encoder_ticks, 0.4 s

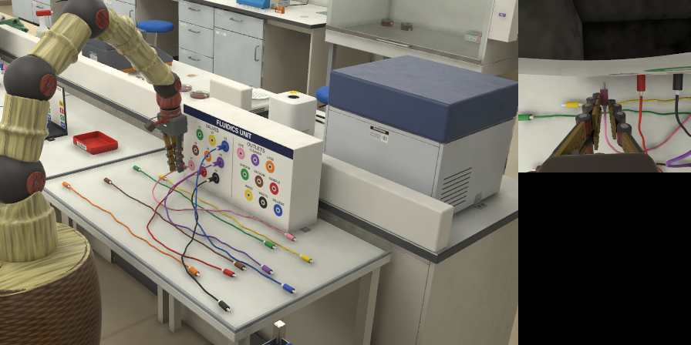R joints -20 18 30 84 -4 41 22, 637 207 73, 14 0 -99, 1 -100 0, 12. Torso joints 131. Base. Camera -499 -1369 889, 63 67 -39, 74 -67 4
1822,2250,2388,3003,2002,2509,2300,12,131,0,0,2048

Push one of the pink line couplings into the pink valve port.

1821,2251,2387,3003,2002,2509,2300,0,131,0,0,2048
